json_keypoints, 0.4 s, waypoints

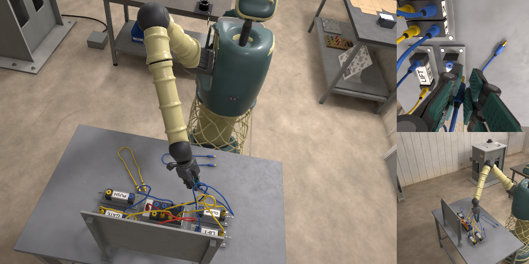R 727 -175 188, 13 32 -94, -92 38 0, 13. Base. Camera 1301 -244 1299, -61 5 -79, -6 99 11
{"arm": {"points": [711.7, -212.7, 300.8, 742.2, -181.2, 187.9, 711.5, -168.4, 188.0]}, "base": [0.0, 0.0, 0.000]}

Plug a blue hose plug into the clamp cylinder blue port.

{"arm": {"points": [744.4, -207.6, 244.5, 780.5, -149.7, 144.8, 754.9, -140.3, 144.7]}}
